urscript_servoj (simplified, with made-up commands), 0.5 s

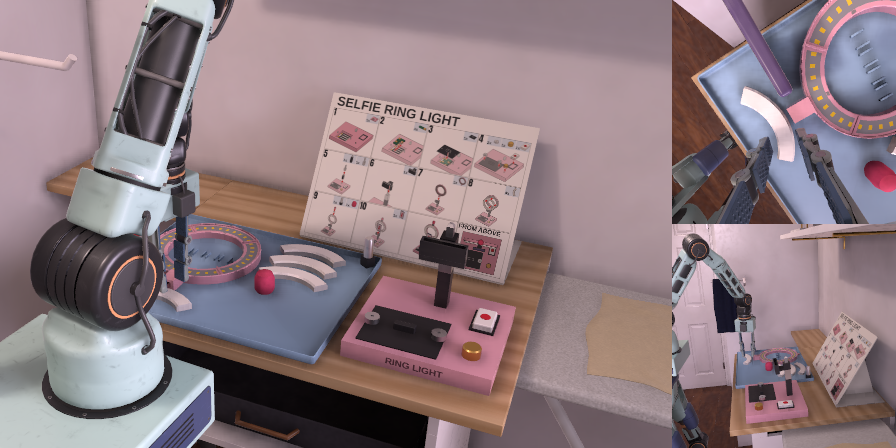R joints 8 30 38 122 -30 38 -26, 393 168 58, 0 0 -100, 98 -21 0, 37. Torso joints 437. Base. Camera -559 -526 754, 82 34 -45, 41 -91 5
servoj([0.1364, 0.5149, 0.6682, 2.1368, -0.5266, 0.6546, -0.4611])
rq_move(187)
set_torso([0.437])
set_base([0.000, 0.000, 0.0000])

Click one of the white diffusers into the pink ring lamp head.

servoj([0.0975, 0.5570, 0.6206, 2.1458, -0.5751, 0.6031, -0.4208])
set_base([0.000, 0.000, 0.0003])
